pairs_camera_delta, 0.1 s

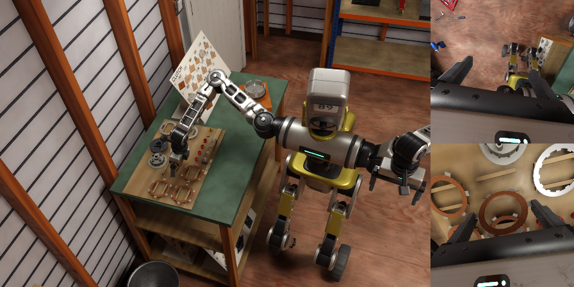R -168 97 1904, -9 61 79, 32 -73 60, 107. L 520 146 1223, 10 66 75, -88 -30 38, 110. Base. Camera 1527, -10 -66 -75

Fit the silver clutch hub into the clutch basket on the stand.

R: position x=+6 y=+6 z=+3 rotation rx=-2.0 ry=+4.9 rz=-4.1 grip=-1 | L: position x=+0 y=+0 z=+0 | base forward=+0 left=+0 turn_left=+0.0
